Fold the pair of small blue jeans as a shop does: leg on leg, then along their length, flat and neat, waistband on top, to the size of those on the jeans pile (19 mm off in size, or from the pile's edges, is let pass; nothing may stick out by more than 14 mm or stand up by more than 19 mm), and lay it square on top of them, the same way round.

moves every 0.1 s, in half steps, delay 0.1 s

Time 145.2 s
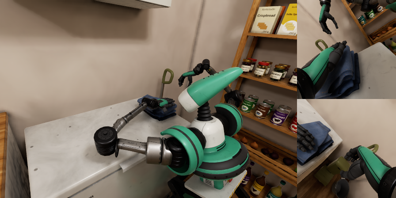C525 R577591518494600503418493557046t514516624i521577626m504578626r488578622l473580609e665598496 L541627474528590534442544432030t555396574i527356596m504347602r482355597l460377585e467608373

L502510499
hold
hold
hold
L500502500
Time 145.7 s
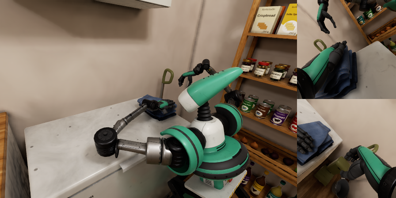C525 R577591518494600504418493557046t514516624i521577626m504578626r488578622l473580609e665598496 L542628474529590533442544432030t555396574i527356596m504347602r482355597l460377585e467609373

L500506500
L500510500
L500512500
L499512498
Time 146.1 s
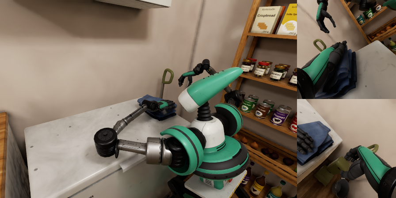C525 R577591518494600503418493557046t514516624i521577626m504578626r488578622l473580609e665598496 L542630474529590534442544432030t555396574i527356596m504347602r482355597l460377585e467610373

L499512498
L500512500
L500512500
L500510500
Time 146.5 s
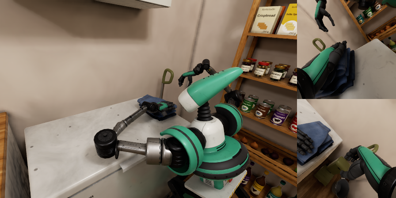C525 R577591518494600503418493557046t514516624i521577626m504578626r488578622l473580609e665598496 L542633474529590533442544432030t555396574i527356596m504347602r482355597l460377585e467611373

L500510500
L502512499
L502512499
L500512500
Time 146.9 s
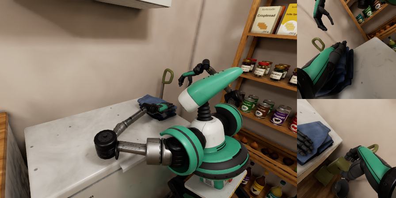C525 R577591518494600504418493557046t514516624i521577626m504578626r488578622l473580609e665598496 L542635474529590534442544432030t555396574i527356596m504347602r482355597l460377585e467612373

L500512500
L500512500
L500514500i500501501l500501501
L500516500500500500500
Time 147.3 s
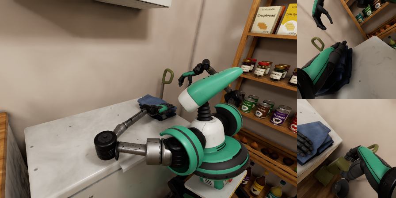C525 R577591518494600504418493557046t514516624i521577626m504578626r488578622l473580609e665598496 L542637474529590534442545432030t555396574i526356596m504347602r482355597l460376584e467613372

L500516500
L500516500r500500501
L500498500498500501500t500500501i501502503l501502503
Li501503503
